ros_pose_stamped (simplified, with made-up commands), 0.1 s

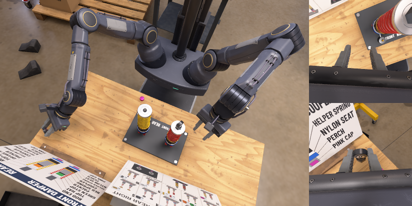R 705 -378 76, 63 -44 -65, -57 -82 0, 29. L 481 232 197, 24 -12 -96, -43 -90 0, 42. Base. Camera 799 99 916, -45 -11 -89, -39 92 8
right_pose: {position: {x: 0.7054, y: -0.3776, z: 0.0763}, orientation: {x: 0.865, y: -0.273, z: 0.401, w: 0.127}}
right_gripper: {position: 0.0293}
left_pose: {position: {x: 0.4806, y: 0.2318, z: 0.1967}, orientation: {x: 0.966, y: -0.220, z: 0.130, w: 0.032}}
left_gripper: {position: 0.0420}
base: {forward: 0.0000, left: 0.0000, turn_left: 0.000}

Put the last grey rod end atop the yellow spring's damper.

right_pose: {position: {x: 0.6879, y: -0.3419, z: 0.1146}, orientation: {x: 0.871, y: -0.254, z: 0.403, w: 0.118}}
right_gripper: {position: 0.0065}
left_pose: {position: {x: 0.4853, y: 0.2618, z: 0.1587}, orientation: {x: 0.961, y: -0.193, z: 0.194, w: 0.040}}
base: {forward: 0.0001, left: 0.0000, turn_left: 0.000}
